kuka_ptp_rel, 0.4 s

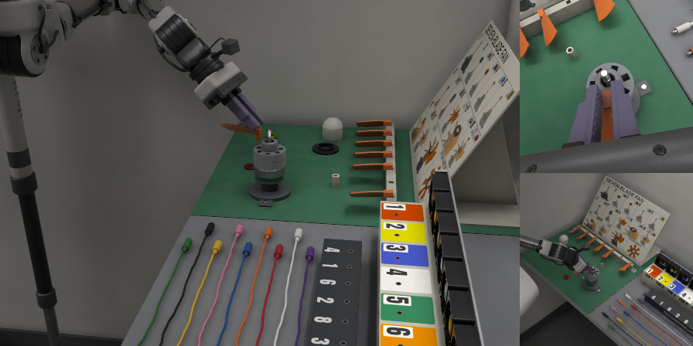R joints -83 99 90 141 -57 -54 121, 694 29 965, 69 -16 -70, -23 -97 -1, 11. Torso joints 627. Base. Camera 909 -1207 1437, -15 90 -42, 99 16 -1

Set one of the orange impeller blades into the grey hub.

PTP_REL {A1 0.21, A2 -0.74, A3 1.27, A4 0.00, A5 1.64, A6 0.05, A7 -0.37}
GRIP(0.3)
